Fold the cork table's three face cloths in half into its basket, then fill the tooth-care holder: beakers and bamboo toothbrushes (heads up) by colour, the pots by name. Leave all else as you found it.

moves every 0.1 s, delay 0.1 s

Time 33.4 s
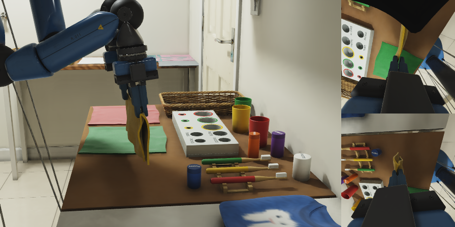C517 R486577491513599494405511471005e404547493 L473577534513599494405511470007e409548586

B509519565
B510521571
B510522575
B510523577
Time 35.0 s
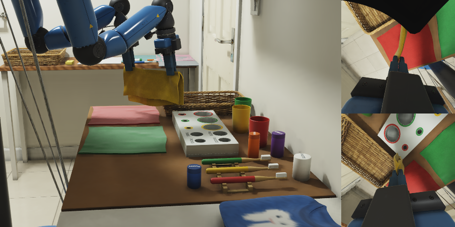C517 R500577623514599504451510413004e440547567 L461577645514599504452511413006e379548638

hold
hold
hold
hold
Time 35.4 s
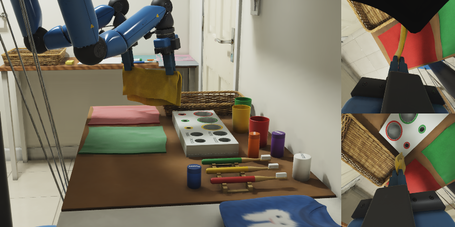C517 R500577623514599504452511413004e440547567 L461577645514599505452511413006e379548638

hold
hold
hold
hold
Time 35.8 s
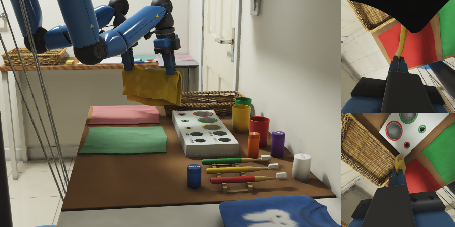C517 R500577623514599504452511413004e440547567 L461577645514599505452511413006e379548638

hold
hold
hold
hold
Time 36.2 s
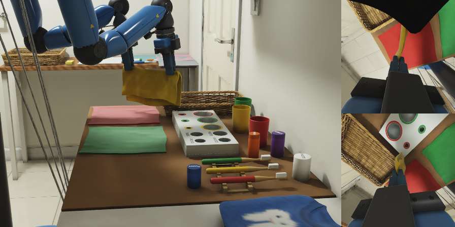C517 R500577623514599504452511413004e440547567 L461577645514599505452511413006e379548638

hold
hold
hold
hold
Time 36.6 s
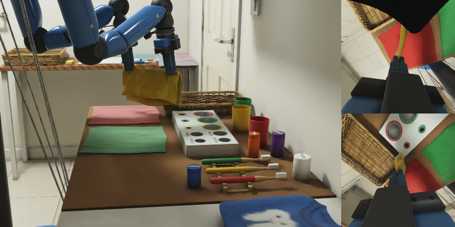C517 R500577623514599504452511413004e440547567 L461577645514599505452511413006e379548638

R503499503500499500500 L502499501499499499500
R506499506499497499500 L504499503499498499500
R511498510499495499500 L507499506499496499500
R515498515500494498500 L511498507499495498500
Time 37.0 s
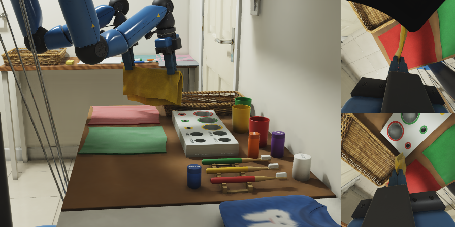C517 R502576625515599504454510412004e442546569 L462576646514599504454510412006e380548638

R519497518501493498500 L514497508500494498500
R521497521500492497500 L516497509500492498500
R522496522500492497500 L517496510499491498500
R522496523501492497500 L517497511499492498500
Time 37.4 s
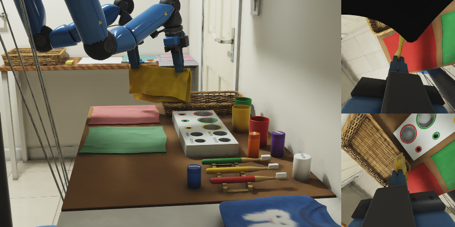C517 R509576632517598505463511408004e447544574 L468575649517598505463511408006e384547639

R522496523502492498500 L518496510500492498500
R522496522502491498500 L518496510501492499500
R522495522502491497500 L518496510501492499500
R522495522502492497500 L519496510500492499500
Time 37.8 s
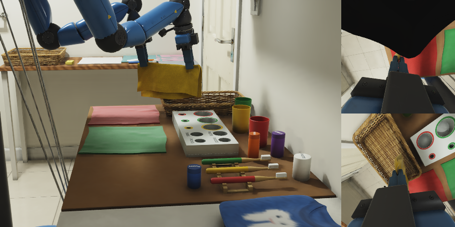C517 R520574643519598510477514404004e456537583 L477574654518598507476512404006e393544641

R522495522502492498500 L519495510500492499500
R521496522502492498500 L519495510500492499500
R521496523503492498500 L520496510501492499500
R522495523503492498500 L521495510501492499500
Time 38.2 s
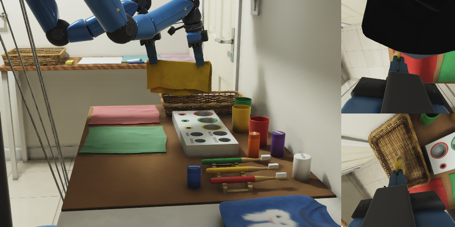C517 R529572652520597514487517402004e462532588 L484572658518598509487512402006e399541642

R522494522503492498500 L521495510501492500500
R521494522503492498500 L521495510500492500500
R521495522504493498500 L521495510500492500500
R521495522504493499500 L521494510501493500500
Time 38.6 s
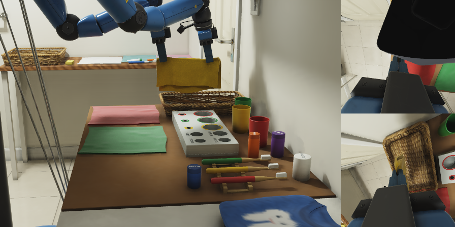C517 R539570662521596520500521402004e470524595 L494571663517598512499513401006e408536644

R519494519504493499500 L519495509501494500500
R516495516504494499500 L516496507501494499500
R511497511503496499500 L512496505500495499500
R507497508 L507497503
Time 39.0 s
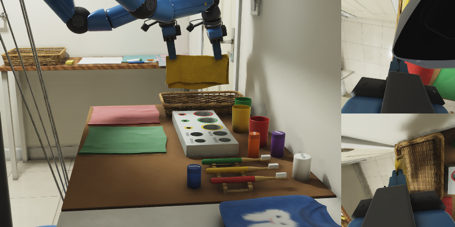C517 R547569671519594527509526404004e477514600 L502569667516598515509514401006e416530646

R503498504501499500500 L503498502500499500500
R500498501
hold
hold
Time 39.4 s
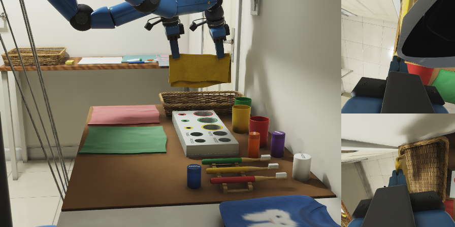C517 R549568673519594529511528405004e479510601 L504568668515598515512513402006e418528646

hold
hold
hold
hold
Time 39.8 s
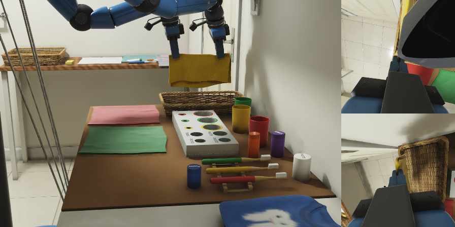C517 R549568673519594529511528405004e479510601 L504568668516598515512513402006e418528646

R500501500 L500501500
R500506500e500506500 L500506500e500507500
R500514500e500515500 L500514500e500516500
R500522500e500521500 L499521500e499521499
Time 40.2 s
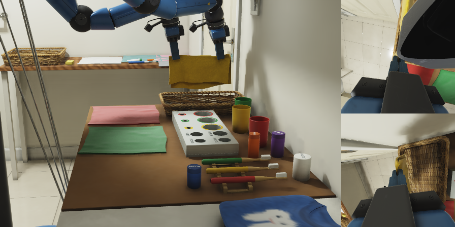C517 R549570673519594529511528405004e479511601 L504570668516598515512513402006e418529646

R500525500e500521500 L500525500e499522499
R500525500e500520500 L500525500e499521499
R500520500e500520500 L500520499e500520500
R500518500e500520500 L499518499e500520500
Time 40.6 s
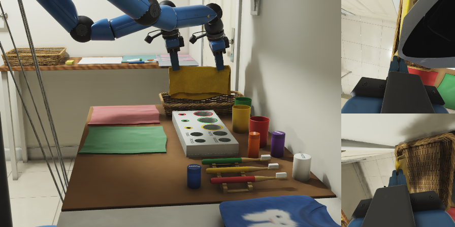C517 R549581673519594529511527404004e479520601 L504581668515598515512513402006e418539646

R500518500e500520500 L499518500e500520500
R500514500e500521500 L499514500e501520500
R500506500e499515500 L500506500e501512500
hold
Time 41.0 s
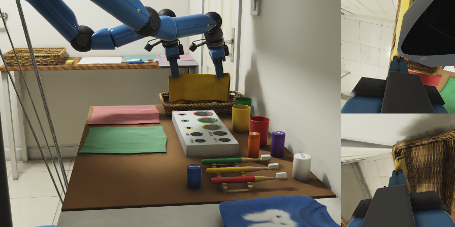C517 R549588673519594529511528405004e479529601 L504588668516598515512513402006e418548646

hold
hold
hold
hold
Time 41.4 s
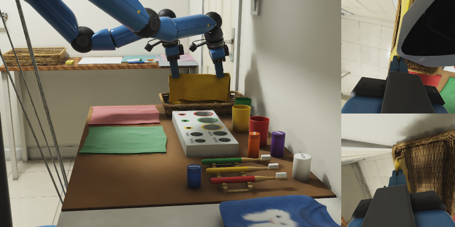C517 R549588673519594529511528405004e479530601 L504588667516598515512513402006e418548646

hold
hold
hold
hold
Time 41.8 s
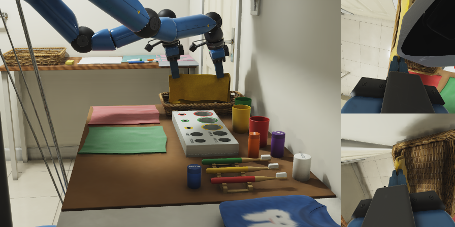C517 R549588673519594529511528405004e479530601 L504588668516598515512513402006e418549646

hold
hold
L500500500
hold
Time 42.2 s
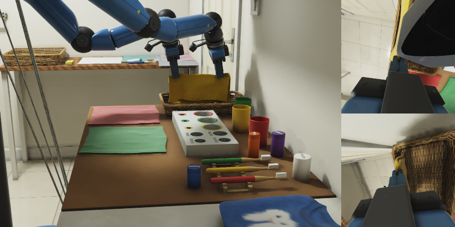C517 R549588673519594529511527405004e479530601 L504588668516598515512513402006e418548646

R500500500 L500501500
R499502500 L499502499501500500500
R499505499501499500500 L499505499
R500508499 L500508499501500500500
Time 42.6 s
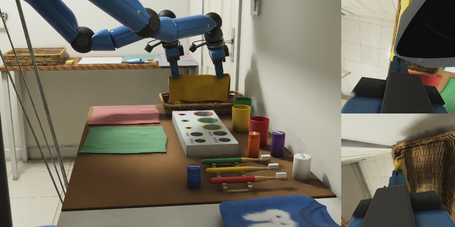C517 R549589673519594529511528405004e479530601 L504589667516597516512514402006e418549646

R501509497501500500500 L500509497502500500500
R501510495502500500500 L500510495502500500500
R501510492 L501510492502500500500
R501508489501499500500 L501508489502500500500
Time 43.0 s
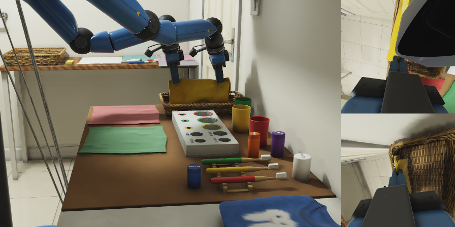C517 R549593671518593531511529405004e479532600 L504593666515597518512517402006e417549645

R501507488501499501500 L501507488502500500500
R501507489 L501507488
R501507489501500501500 L501507488501500500500
R501508488501500501500 L501507489502500500500
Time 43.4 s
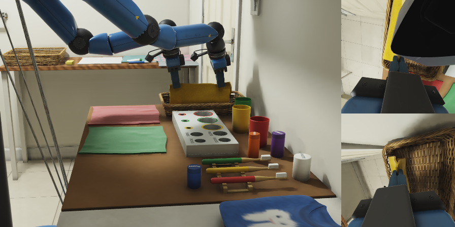C517 R550597666517593532512531406004e479535596 L505597661515597521512519402006e417550642

R501508489 L501508489
R501508489501499501500 L501508489501500500500
R502508489 L501508489501500500500
R501508489 L501508489501500500500
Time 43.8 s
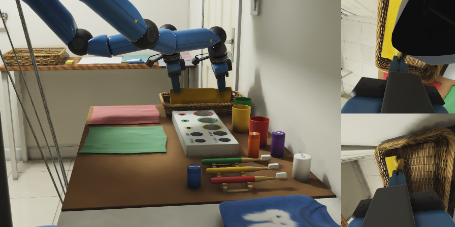C517 R550600661516593534512532406004e478538593 L506600656515596523512521403006e417550640

R501509490 L501509489502500501500
R501509490501500501500 L501508490
R501508490 L501508490502500500500
R501509490500500501500 L501509490
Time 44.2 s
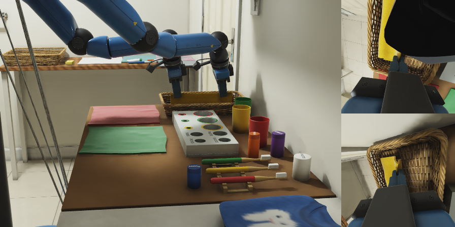C517 R551604656515593534511533406004e478540590 L506604651514596525511523403006e418549637

R501509490 L501509490502500500500
R501510490 L501509490
R501510490500499500500 L501510490
R501510490 L501510490
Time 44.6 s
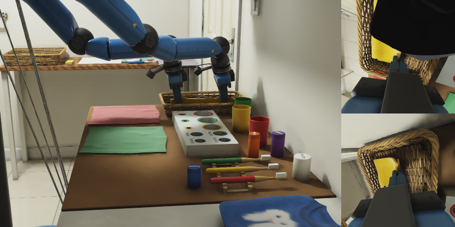C517 R551609652514593534511532406004e478542588 L507609647514595527511526404006e419549635

R501509491 L500509491
R500508492 L500508492
R500506494 L500506494
R501504496 L500504496
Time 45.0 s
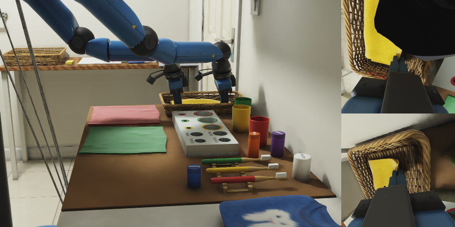C517 R552613648514593534512532406004e478543586 L507613643514595527511526404006e419548633

R501502498 L501502498
R500501499 L501501499
hold
hold
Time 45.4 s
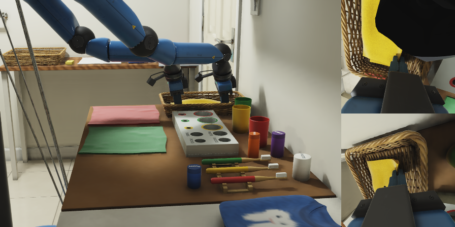C517 R552613648514593534512532406004e478543585 L507614642514595527511526404006e420547632

hold
R500499500500500501520 L499498499500500500518
L499497499
R500498500
R500498500 L500498500
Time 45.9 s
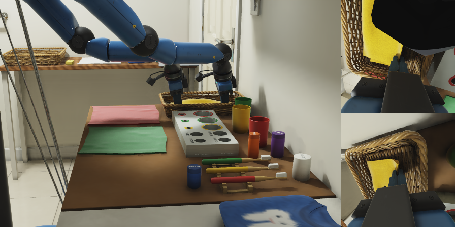C517 R552613647513593534511533406008e479543585 L507613642514595527511526404010e420548632

R500498500
R500497499 L500497499
R499494498 L500494498
R499490497500501500500 L499490497
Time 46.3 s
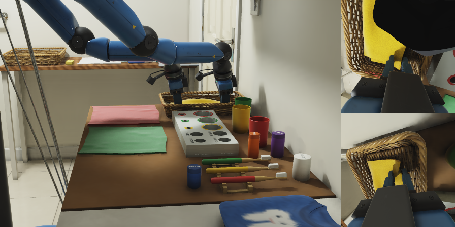C517 R552612647513593534512533406024e478543585 L507612642514595527511526404024e420548632

R499486497 L499486496
R499483496 L499483496
R497482496499500500500 L497482497
R496482496498501500503 L495482498499501500503
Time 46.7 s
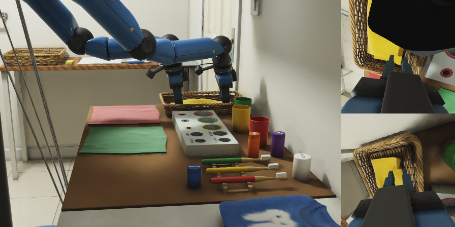C517 R551605645513593533511532406024e476546583 L507605640514595527511526404024e419549631

R494480497498501500500 L493481498497502500500
R492480496497502500505 L492480499496502500505
R491481496496502500500 L491481500496502500500
R492483496496502499500 L491483500497502500500
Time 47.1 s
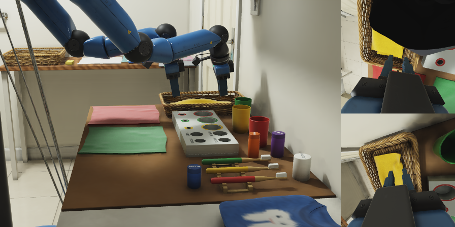C517 R548596644514595529508528404024e473548583 L503596640516596522509521402029e415551633

R494487497497502500500 L494487500497502500500
R496492498497501500500 L496492500
R498496499 L498496500
R499499500
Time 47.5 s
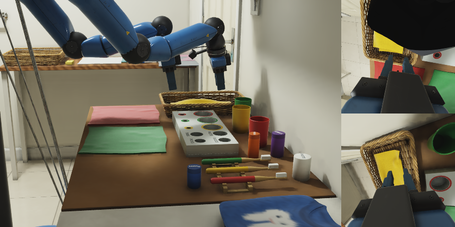C517 R546592643516596525507524403029e472549583 L501592640516597519507518402029e414552633

hold
hold
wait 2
R495499500500500500503 L495500500499500500503
R489499499499500500506 L489500499498500499506
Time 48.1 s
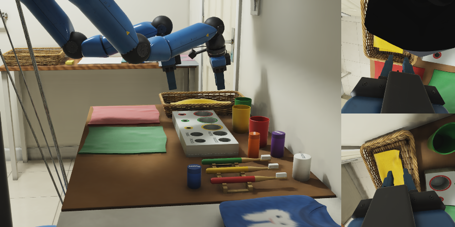C517 R546592643516596525507524403029e472549583 L501592639516597519507518402029e414552633

R482500499498500500500 L482500499497500499500
R476500499497500500511 L476500498497500500511
R469500499496500500500 L470501498497499500500
R465500498496500499515 L466501498497499500505
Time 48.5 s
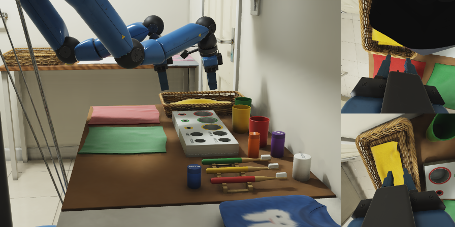C517 R537592642516596521507521402031e467552582 L493592639517597515507514401040e408557634

R464501498496499500500 L464501498497500500500
R464502498495499500505 L464502497497500500504
R464502499495500500500 L464503497497499500500
R464503499496500500505 L464503498497499500505
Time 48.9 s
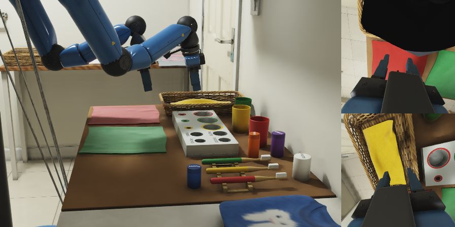C517 R521593641517597515508514401049e457558580 L477593638517598510508509401049e394564635

R464503499496499500500 L464503498497500501500
R463504499496499501506 L464503498498500501506
R464505500497499502500 L464505498498499502500
R464506500497499503504 L464507499498499503504
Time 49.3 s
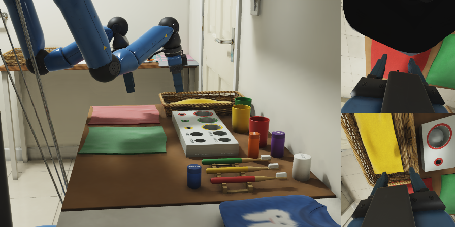C517 R505594641516598509509508401060e448562578 L461594637517598506509505400060e379568636

R464507500496499503500 L464508499498499503500
R464509500496499504500 L464510498498499504500
R465512499497499505500 L465513498498499505500
R467516498497500506500 L467516498497500506500
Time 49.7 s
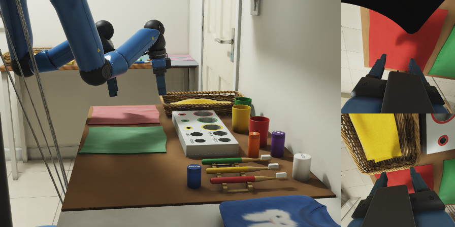C517 R490598641511599504510503401064e442565576 L445598636512599504510502401064e365570637

R472522498497500507500 L472522498497500507500
R477527499498500508500 L477526498498500508500
R486527499499500506500 L486527499499500506500
R495525500 L495525499
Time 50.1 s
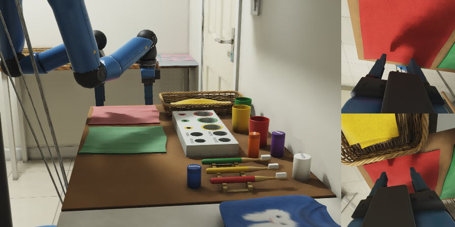C517 R478608640501600501509500400064e438566573 L433608635501600500510500400064e356570637

R499519500 L499519500
R499512500 L500512500
R500505500 L500506500
R500501500
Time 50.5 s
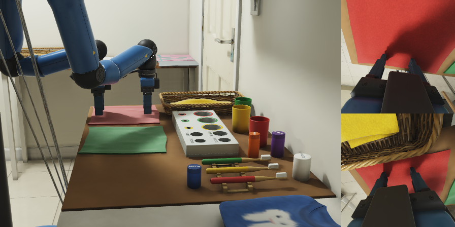C517 R477616640500600500510500400064e437566572 L433616635500600500510500400064e354570637

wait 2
R500500500
R500501499 L500501500
R500502499
L500501499
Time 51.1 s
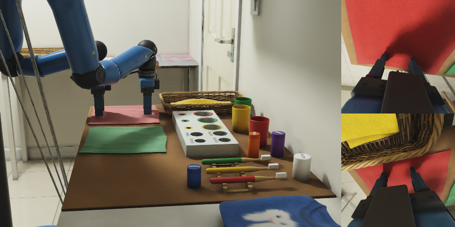C517 R477616640500600501510501400064e437567572 L433617635500600500510500400064e353570637

R500501500
R500501501 L500501500
R500502500
R500502500 L500501500
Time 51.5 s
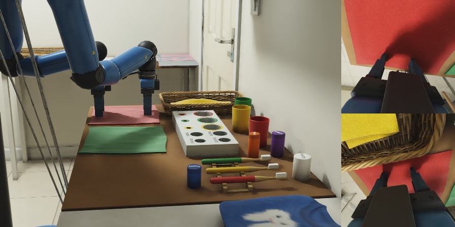C517 R477617640500600501510501400064e437567572 L433617635500600500510500400064e353570637

R500503500 L500501500
L500501500
R500501500500500500490 L500502500500500500490
R500502500500500500490 L500502500500500500490
